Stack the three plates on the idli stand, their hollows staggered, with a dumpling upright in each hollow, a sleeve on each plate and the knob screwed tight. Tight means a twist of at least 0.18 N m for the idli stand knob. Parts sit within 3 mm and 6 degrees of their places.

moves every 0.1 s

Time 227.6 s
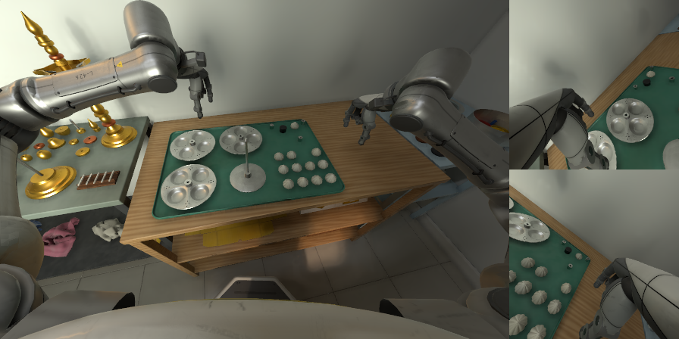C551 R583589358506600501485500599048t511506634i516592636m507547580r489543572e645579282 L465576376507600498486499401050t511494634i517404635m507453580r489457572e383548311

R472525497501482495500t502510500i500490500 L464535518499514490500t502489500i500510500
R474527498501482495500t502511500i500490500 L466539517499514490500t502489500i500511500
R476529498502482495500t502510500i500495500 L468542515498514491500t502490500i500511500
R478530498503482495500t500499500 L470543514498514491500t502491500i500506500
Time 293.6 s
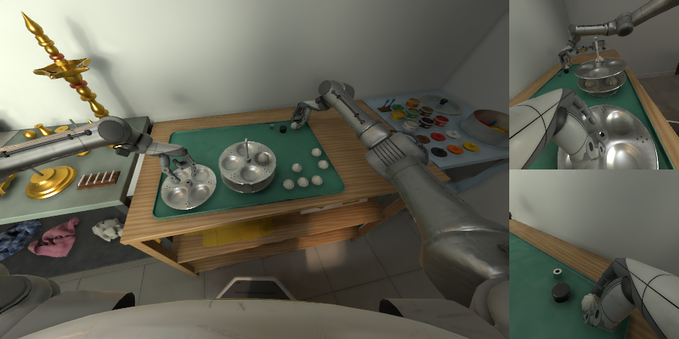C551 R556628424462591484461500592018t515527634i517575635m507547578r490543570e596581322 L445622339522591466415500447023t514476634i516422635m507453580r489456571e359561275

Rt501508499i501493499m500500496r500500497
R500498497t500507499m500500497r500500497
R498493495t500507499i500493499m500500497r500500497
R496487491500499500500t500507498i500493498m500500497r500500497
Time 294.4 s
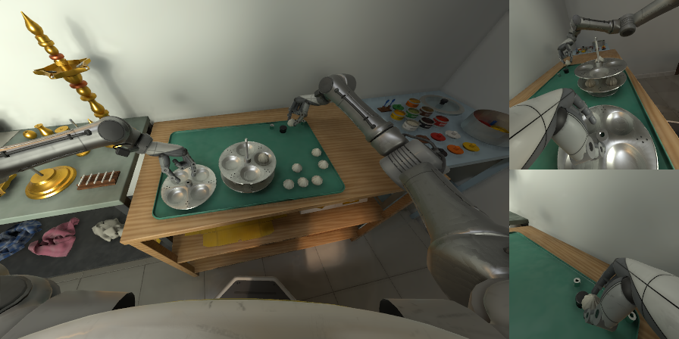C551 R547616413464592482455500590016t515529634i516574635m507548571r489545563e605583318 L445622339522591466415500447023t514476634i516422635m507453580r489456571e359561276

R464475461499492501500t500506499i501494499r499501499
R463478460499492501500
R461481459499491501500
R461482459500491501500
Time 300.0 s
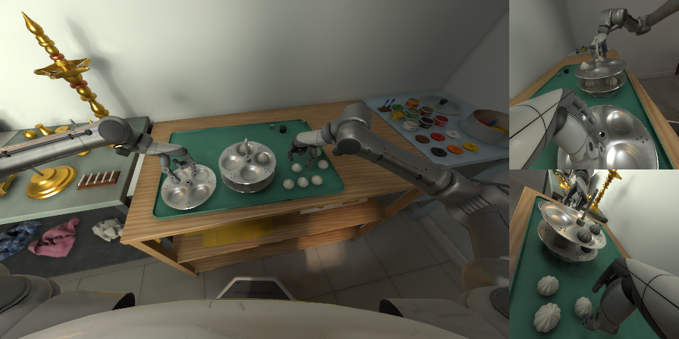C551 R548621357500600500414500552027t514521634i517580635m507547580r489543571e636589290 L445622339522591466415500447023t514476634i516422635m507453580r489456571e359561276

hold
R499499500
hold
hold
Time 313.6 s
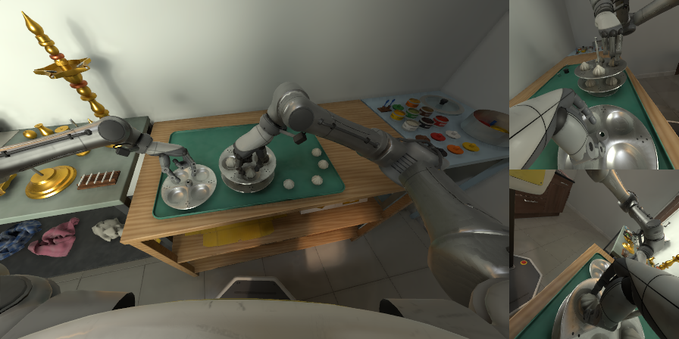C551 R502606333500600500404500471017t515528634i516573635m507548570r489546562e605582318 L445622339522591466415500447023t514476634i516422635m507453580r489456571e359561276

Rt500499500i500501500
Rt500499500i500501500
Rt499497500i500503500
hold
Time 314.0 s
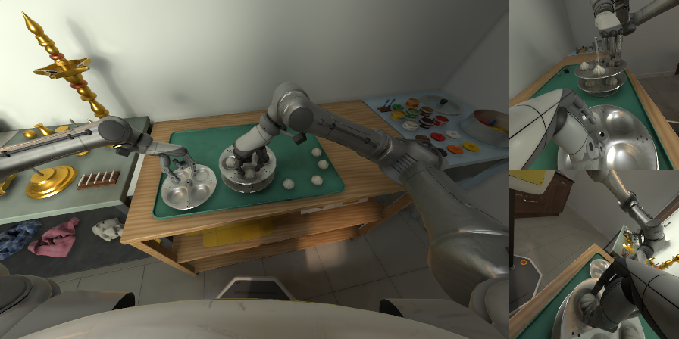C551 R502606333500600500404500471020t514525634i516575635m507548570r489546562e605582318 L445622339522591466415500447023t514476634i516422635m507453580r489456571e359561276

Rt500498500
Ri500501500m500499505r500498504
R502499499i500501500m500500506r500498507
Ri500501500m499500507r500498507
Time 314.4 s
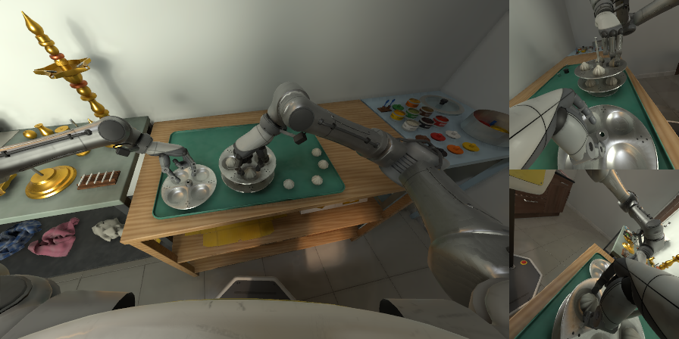C551 R502606333500600500404500471022t514524634i516576635m507547575r489544567e605582318 L445622339522591466415501447023t514476634i516422635m507453580r489456571e359561276

Rm499500506r500499505
Rm500499504
Rm500500502
R501496498t500501500i500499500m500500501r500500501
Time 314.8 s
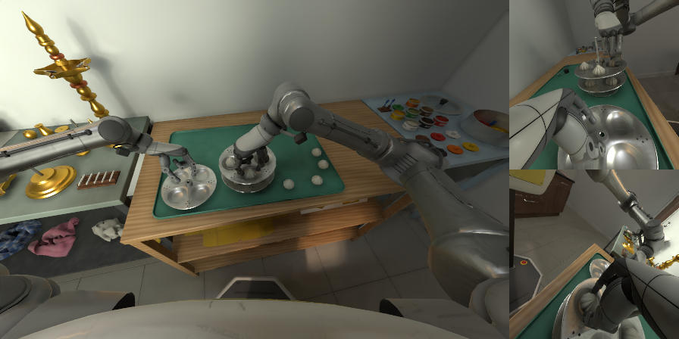C551 R502606333500600500404500471022t514524634i516577635m507547579r489543571e605582318 L445622339522591466415500447023t514476634i516422635m507453580r489456571e359561276

R502490496t500506499i500495499m500500499r500500499
R505480496500503499500t500501500i500499500m500500501r500500501
R511469497499508499500t500502500i500498500
R519466504497513500500t500505499i500495499m500500498r500500498e514484498
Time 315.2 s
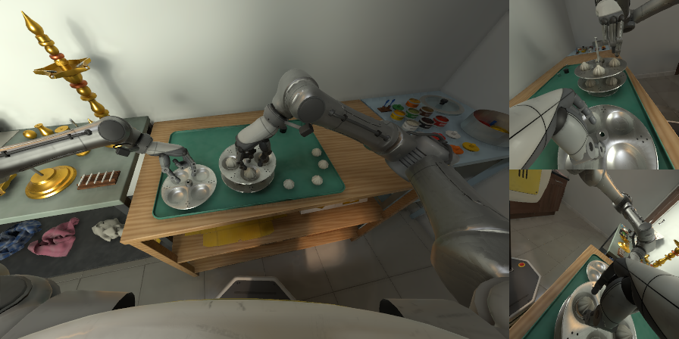C551 R505597332500600499402500478018t515527634i517575635m507547580r489543571e607578319 L445622339522591466415501447023t514476634i516422635m507453580r489456571e359561276

R527472514496517500500t499500500i500499500m500500501r499500500
R532482524496519500500t500498500i500501500r500500501
R533490529496520500500t499496501
R532496531496520500500
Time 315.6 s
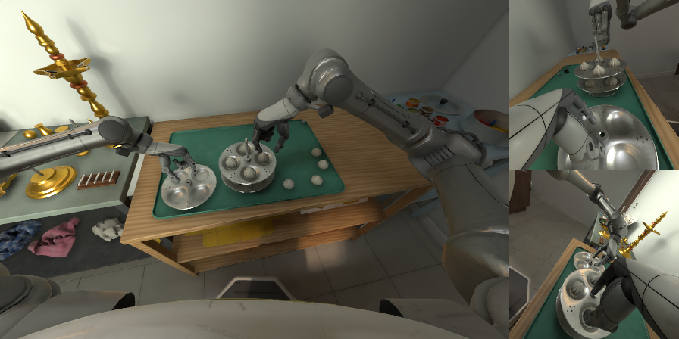C551 R518590342499600493400499506019t515526634i517575635m507547580r489543572e616573315 L445622339522591466415501447023t514476634i516422635m507453580r489456571e359561276

R531500532496520500500
R531501533496520500500
R531503534497521501500
R530506534497521501500
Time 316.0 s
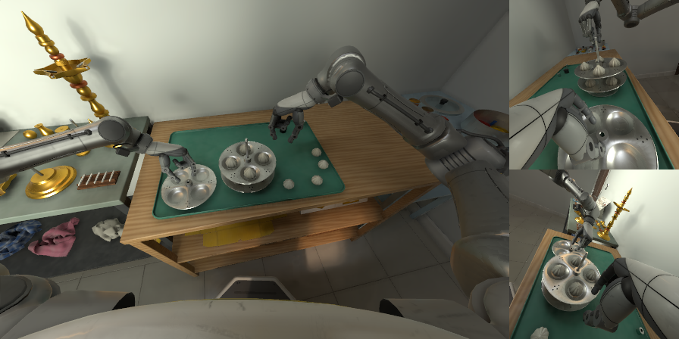C551 R530591356495599488406500534019t514526634i517575635m507547580r489543572e623573310 L445622339522591466415501447023t514476634i516422635m507453580r489456571e359561276

R529507534497520501500
R528507534497520501500
R528508535497520502500
R527508535498520502500
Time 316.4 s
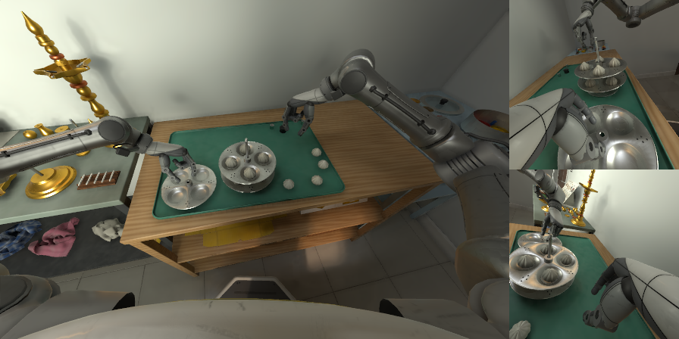C551 R541594371489598484420500560019t514526634i517575635m507547580r489543572e627573307 L445622339522591466415500447023t514476634i516422635m507453580r489456571e359561276

R525509535498520502500
R524510536498520503500
R523511537498520503500
R521511537499520503500
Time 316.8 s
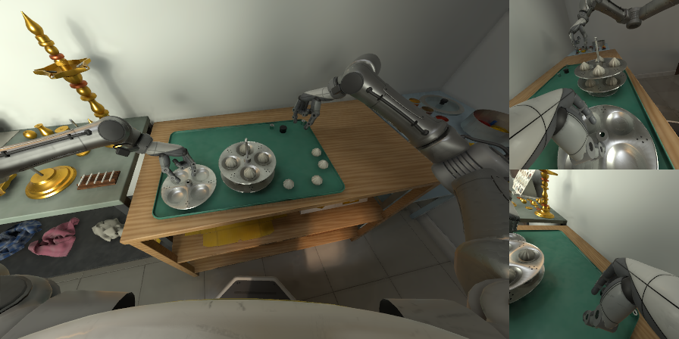C551 R551599386480597485440500580019t514526634i517575635m507547580r489543572e627575306 L445622339522591466415500447023t514476634i516422635m507453580r489456571e359561276

R519512537499521503500
R518514537499521503500
R517516537499520503500
R515518537500520503500
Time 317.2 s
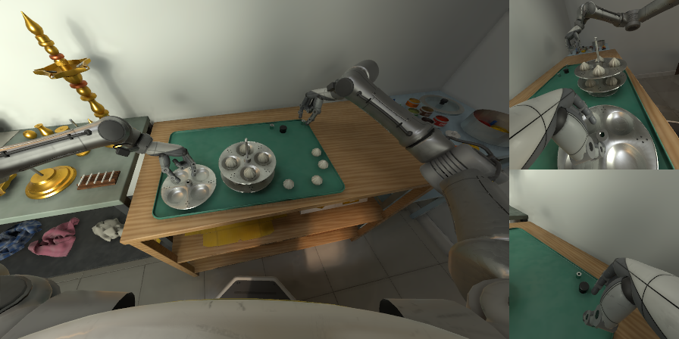C551 R558605402472595489465501594019t514526634i517575635m507547580r489543572e623578308 L445622339522591466415500447023t514476634i516422635m507453580r489456571e359561276

R515519536500520503500
R515520535500521503500
R515521534501521504500
R516522533501520504500
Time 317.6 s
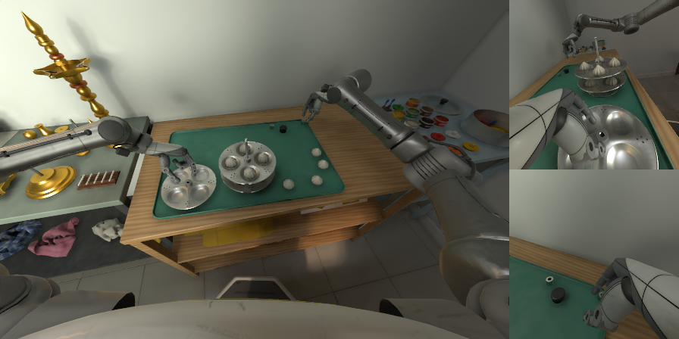C551 R564614417464593497493501600019t514526634i517575635m507547580r489543572e617582311 L445622339522591466415500447023t514476634i516422635m507453580r489456571e359561276

R515523531501520503500
R514521528501518503500
R511518524502516502500
R509513518502512501500
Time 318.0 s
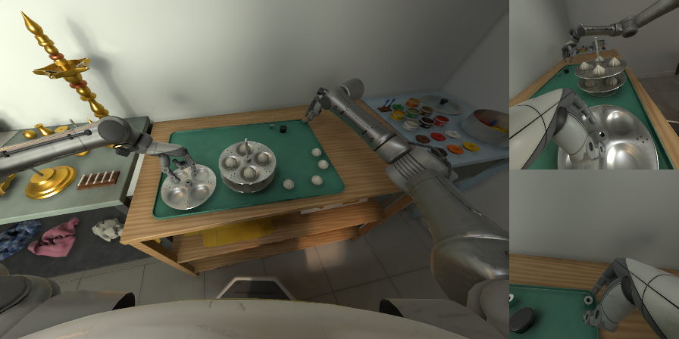C551 R570622429461592506517501598019t514526634i517575635m507547580r489543572e609586314 L445622339522591466415500447023t514476634i516422635m507453580r489456571e359561276

R505508511501508501500
R502504505501504501500
R501501501501502500500
hold
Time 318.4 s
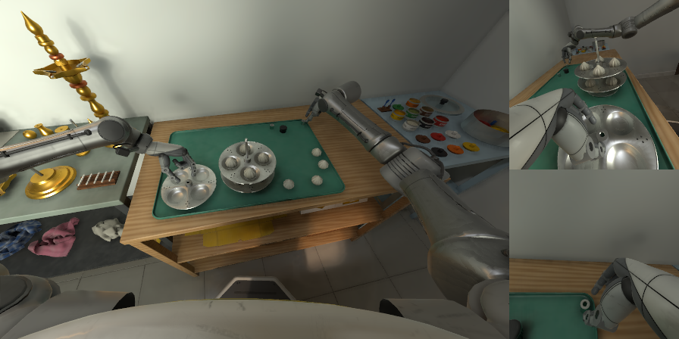C551 R571624431460591509523500597019t514526634i517575635m507547580r489543572e607587315 L445622339522591466415500447023t514476634i516422635m507453580r489456571e359561275

R500499499
hold
R499501499
R497504499
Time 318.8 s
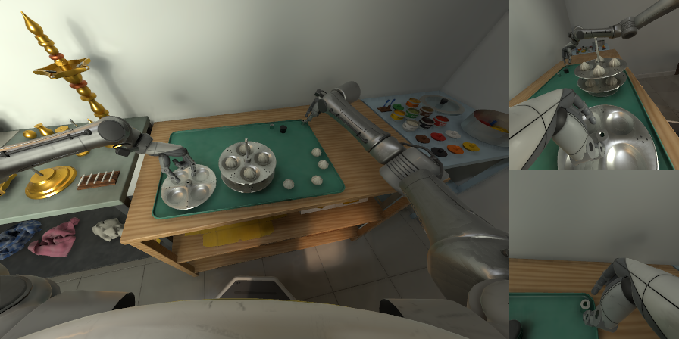C551 R571624432460591509523500597019t514526634i517575635m507547580r489543572e606587315 L445622339522591466415500447023t514476634i516422635m507453580r489456571e359561276

R495508500
R494511500
R494511500
R496507500
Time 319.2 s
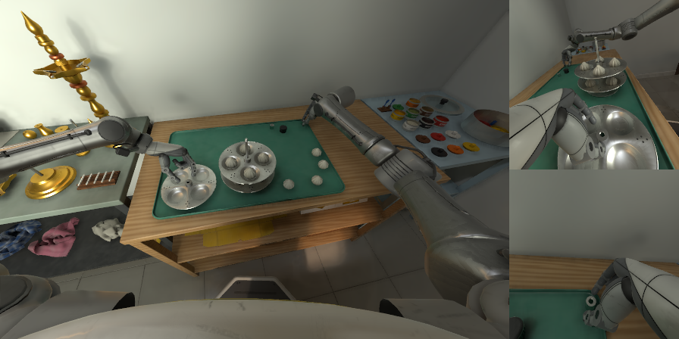C551 R568629432460591509523500597019t514526634i517575635m507547580r489543572e604589315 L445622339522591466415500447023t514476634i516422635m507453580r489456571e359561275

R499503500t501505500i500498500
R500501499t501506500i499495500
Rt501506500i500491500
R500500499t501505500i500496500
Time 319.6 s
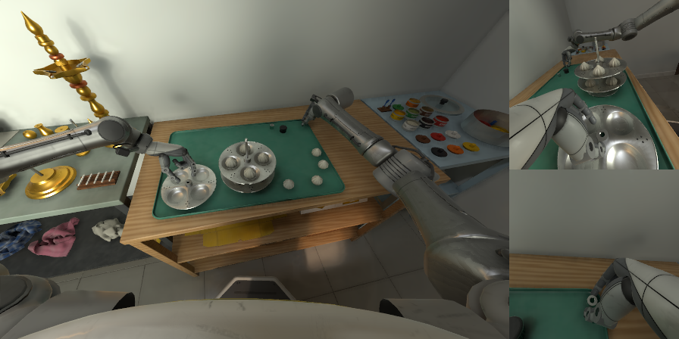C551 R568630432460591509523500597010t515532634i517569635m507547580r489543572e603590316 L445622339522591466415500447023t514476634i516422635m507453580r489456571e359561276

Ri500496500
Rt500501500i500499500
Rt500505499i500494499m500500498r500500498
Rt500506498i501493498m500500496r500500497
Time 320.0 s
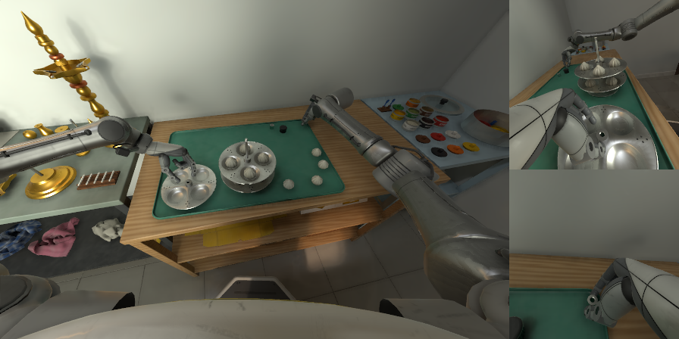C551 R568630432460591509523500597006t516534634i517567635m507547579r489543571e603590316 L445622339522591466415500447023t514476634i516422635m507453580r489456571e359561276

Rt500507498i501493498r500500497
Rt500507498m500500496r500500497
R500498498t500507499m500500497r500500497
Rt500506499m500500497r500500497
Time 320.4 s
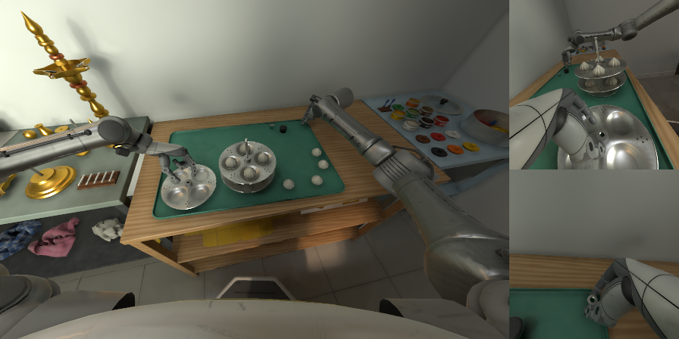C551 R568630432460591509523500597006t516535634i517566635m507547575r489543567e603590316 L445622339522591466415500447023t514476634i516422635m507453580r489456571e359561276

Rm500500497r500500497
hold
Rt500506498m500500497r500501497
hold
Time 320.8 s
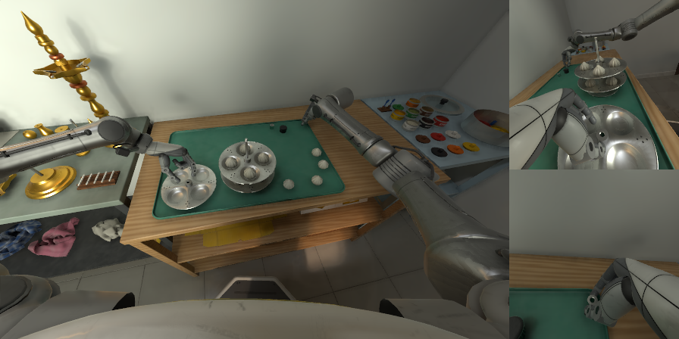C551 R568630432460591509523500597006t516535634i517566635m507547571r489544563e603590316 L445622339522591466415500447023t514476634i516422635m507453580r489456571e359561276

R499498498
R497494497t500506498m500501499r500502499
R493488495500499500500
R486478489500497500500
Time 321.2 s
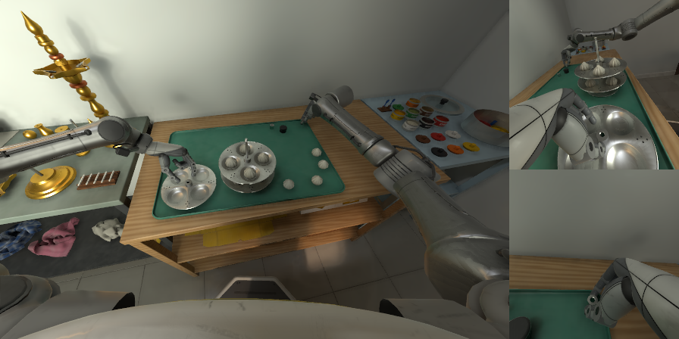C551 R566627431460591509522500598006t516535634i517566635m507548570r489546562e604590315 L445622339522591466415500447023t514476634i516422635m507453580r489456571e359561275

R479470482500495500500e509492499
R474467475500493500500
R471466469500492500500
R471468465499491501500
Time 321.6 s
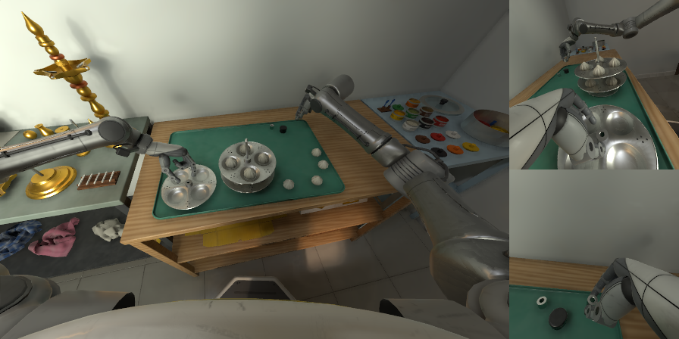C551 R555614421460592506513499599006t516535634i517566635m507548570r489546562e609588314 L445622339522591466415500447023t514476634i516422635m507453580r489456571e359561276

R470469463499491501500
R470471461499491500500
R470472460499491500500
R470473460499491501500
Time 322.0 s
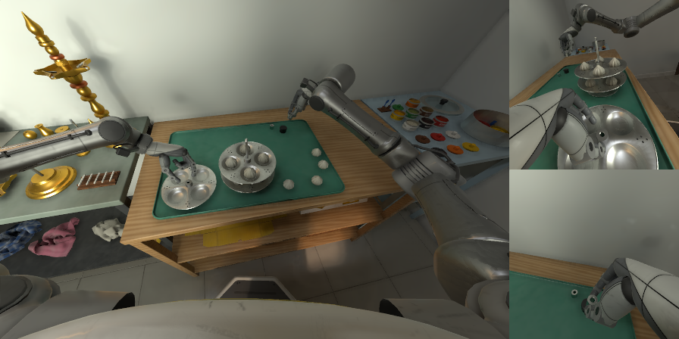C551 R542602405460592501501499600006t516535634i517566635m507548570r489546562e613587312 L445622339522591466415500447023t514476634i516422635m507453580r489456571e359561276

R470473460499491501500e504493501
R470474459499491500500e503492502
R470474458499491500500e501491504
R470475458499491500500
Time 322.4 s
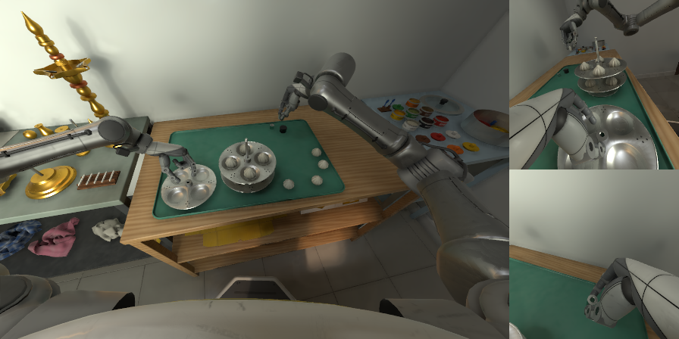C551 R530592388460592496489499599006t516535634i517566635m507548570r489546562e615584312 L445622339522591466415500447023t514476634i516422635m507453580r489456571e359561276

R470475459499490501500
R470476459499491501500
R470477458499491500500
R469479457500491500500
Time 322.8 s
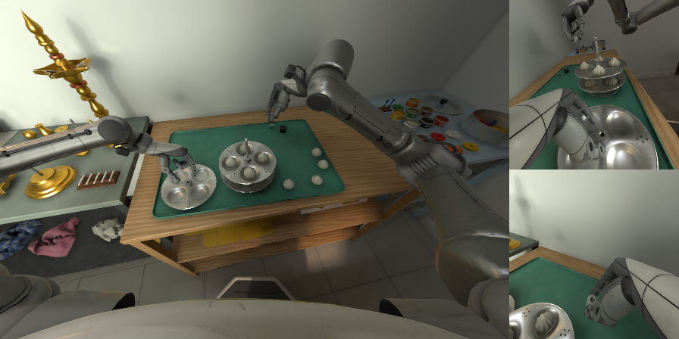C551 R517582372461592491477499597006t516535634i517566635m507548570r489546562e613581314 L445622339522591466415500447023t514476634i516422635m507453580r489456571e359561276

R468481456500491500500
R469485456499491500500
R471489458499491500500
R475496463499492500500
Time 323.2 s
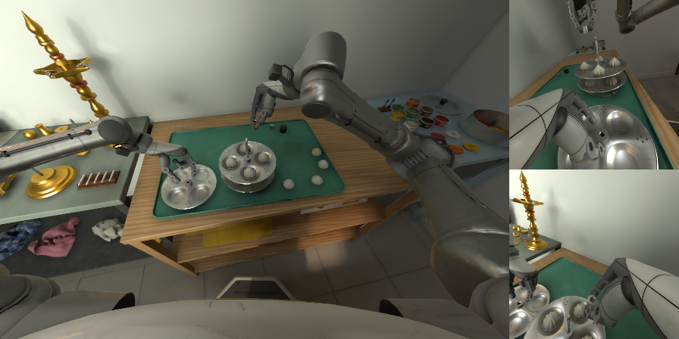C551 R505577355462592487466499594006t516535634i517566635m507548570r489546562e607579318 L445622339522591466415500447023t514476634i516422635m507453580r489456571e359561276

R480500471499494501500
R487503480499496501500
R493504487
R498503494500499500500
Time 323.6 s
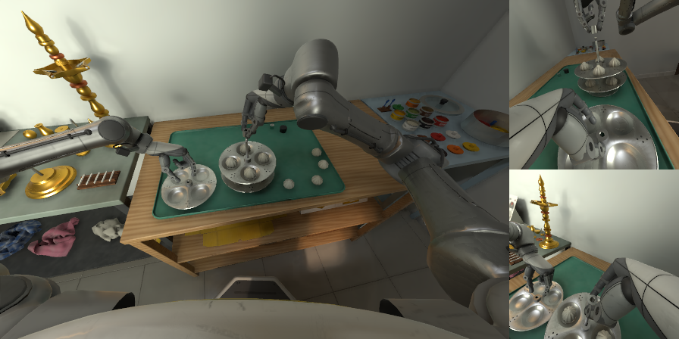C551 R500579347462591485462500592006t516535634i517566635m507548570r489546562e604580320 L445622339522591466415500447023t514476634i516422635m507453580r489456571e359561276

R500501497
hold
hold
L501502498
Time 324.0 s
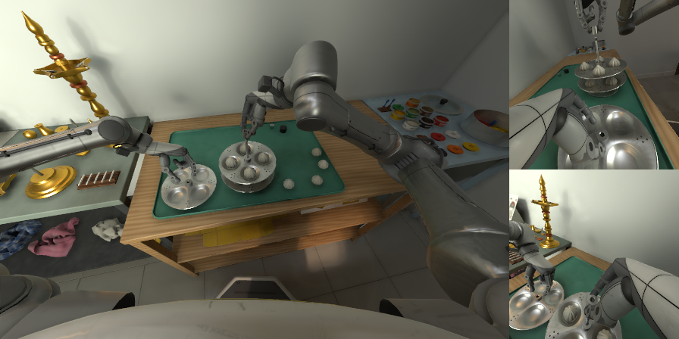C551 R500579347463591484461500592006t516535634i517566635m507548570r489546562e604581320 L445622339522591466415501447023t514476634i516422635m507453580r489456571e359561276

R502501499 L502505496
R502504499 L504509495
R502507499 L504511495
R501509499 L503509495
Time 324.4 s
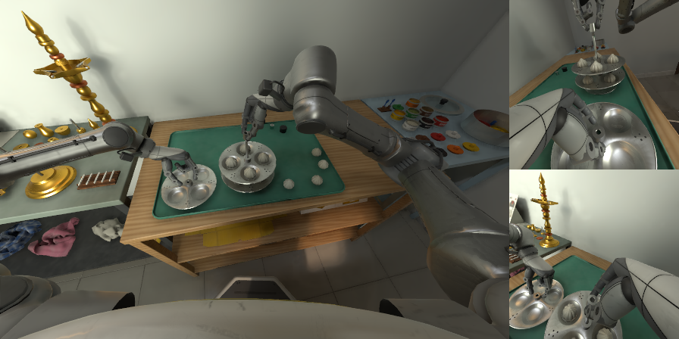C551 R500581347463591484461500592006t516535634i517566635m507548570r489546562e604582319 L446626337522591466415500447023t514476634i516422635m507453580r489456571e359562276

R501510499 L502505496i500501500
R501512499 L501502498t501496500i500505500
R501515499 Lt501493500i500508500
R501522499 Lt502490500i500510500
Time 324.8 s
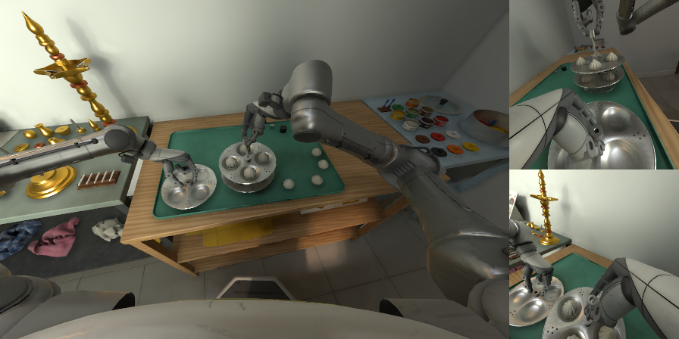C551 R500587347463591484461500592006t516535634i517566635m507548570r489546562e605586317 L446627337522591466415500447016t515472634i517428635m507453580r489456571e359563276

R501529499 Lt500499500i500501500
R501530499 Lt500496500i500505499m500500499r500500499
R501525499 Lt500492498i501510497m500500497r500500497
R501517499 Lt501487497i502514496m500500496
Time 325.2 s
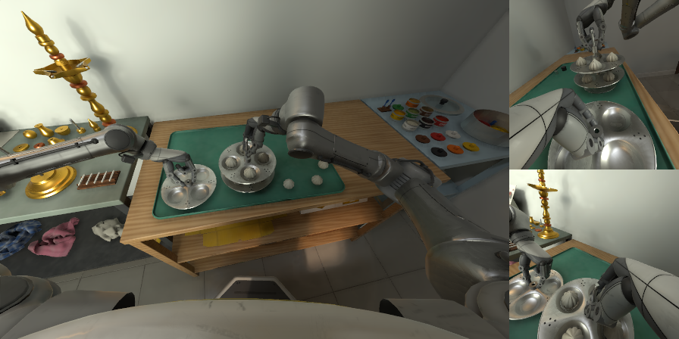C551 R500598347462591484461500592006t516535634i517566635m507548570r489546562e606594313 L446627337522591466415500447009t516467634i517432635m507453578r489456569e359563276

R501511499t500505499i501495499 Lt500491497i501511497r500500497
R501505499t500502500i500498500 Lt500492498i501509498m500500497r500500497
R501502499t500499500i500501500 Lt500497500i501505499m500500497r500500497
Lt500497500m500500497r500500497
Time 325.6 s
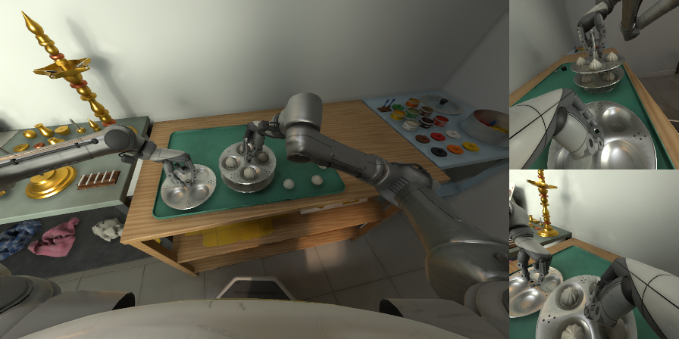C551 R500601347463591484461500592008t516534634i517567635m507548570r489546562e606596311 L446627337522591466415500447009t516468634i517432635m507453574r489456566e359563275

Rt500499500 Lt500496499m500500497r500499497
Rt500499500i500501500 Lt500494498i500507498m500500497r500499497
Rt500497500i500503500 Lt500492498i500508498m500500497
Rt500497500i500504500 Lt500494498i500506498m500500497r500499498
